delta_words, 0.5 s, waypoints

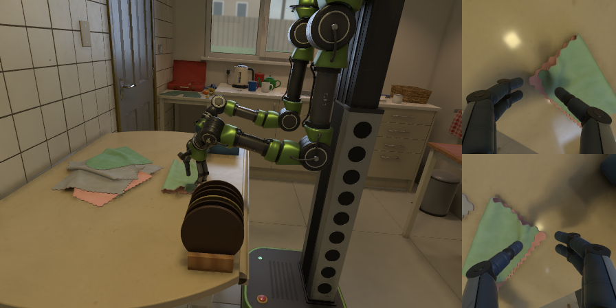R -116 491 1291, -10 99 -10, 72 14 68, 51, tips 0 -35 145, 12 33 147, -12 33 147. L -113 492 994, -9 99 10, -68 -14 72, 49, tips 0 34 145, 12 -33 146, -12 -33 146. Base. Camera 1342, 2 36 93, 100 -6 0

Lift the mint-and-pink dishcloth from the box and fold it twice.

R left 4 down 2 near 5 tipnear 1 cw 4 tipleft 2 close 12t500507500i500493500m500493500 L left 15 down 1 away 29 tipaway 1 cw 5 tipleft 1 close 10t500493500i500505500m500505500
